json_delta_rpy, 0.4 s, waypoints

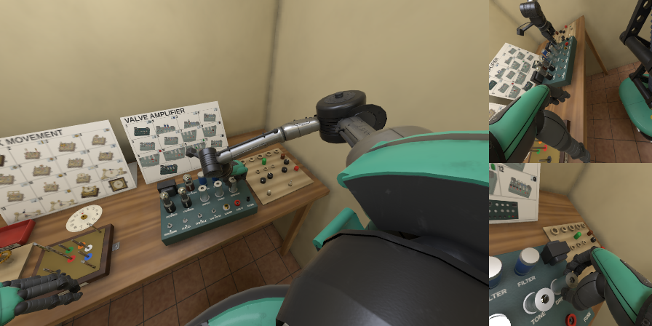R 431 -267 106, 2 -2 -100, 34 -94 2, 19, tips 14 30 124, 25 64 125, 5 64 124, -10 42 56, -22 41 51. L 316 243 162, 0 0 -100, -26 97 0, 96, tips 15 12 123, 21 -106 124, 4 -106 125, -13 -107 122, -28 -104 102. Base. Head -37 42. Camera 75 -50 588, 58 -45 -68, -60 -80 1

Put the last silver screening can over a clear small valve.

{"right": {"position": {"x": 0.4, "y": 0.4, "z": 0.5}, "grip": 0.21, "thumb": {"thumb_x": 0.2, "thumb_y": -1.2, "thumb_z": 0.0}, "index": {"index_x": 0.2, "index_y": 1.1, "index_z": 0.1}, "middle": {"middle_x": -0.1, "middle_y": 1.3, "middle_z": 0.2}, "ring": {"ring_x": -0.2, "ring_y": 0.3, "ring_z": -0.4}, "little": {"little_x": 0.5, "little_y": 0.0, "little_z": 0.0}}, "left": {"position": {"x": 0.5, "y": -0.2, "z": 1.0}}, "base": {"forward": 0.2, "left": 0.0, "turn_left": 0.0}, "head": {"pan": 0.2, "tilt": -0.2}}
